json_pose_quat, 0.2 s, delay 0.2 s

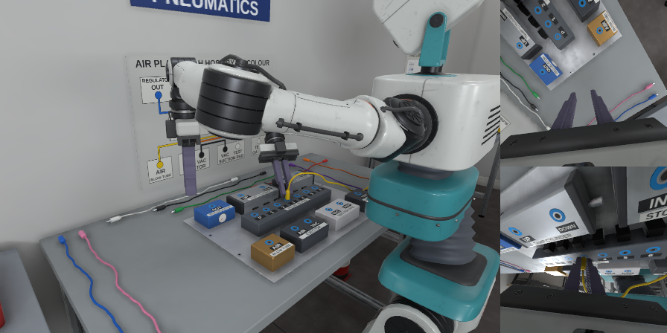R 391 86 64, -61 37 -70, -52 -85 0, 13. L 418 421 172, 0 0 -100, -87 50 0, 36. Base. Camera -167 799 462, 67 -66 -33, -70 -71 1
{"right": {"position": [0.391, 0.086, 0.064], "rotation": [0.105, -0.887, 0.248, 0.375], "gripper": 0.013}, "left": {"position": [0.418, 0.421, 0.172], "rotation": [0.002, -0.501, 0.865, -0.001], "gripper": 0.036}, "base": [0.000, 0.000, 0.000]}

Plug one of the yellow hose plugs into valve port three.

{"right": {"position": [0.391, 0.086, 0.046], "rotation": [0.101, -0.889, 0.251, 0.369], "gripper": 0.000}, "left": {"position": [0.418, 0.422, 0.171], "rotation": [0.001, -0.501, 0.865, -0.001]}}
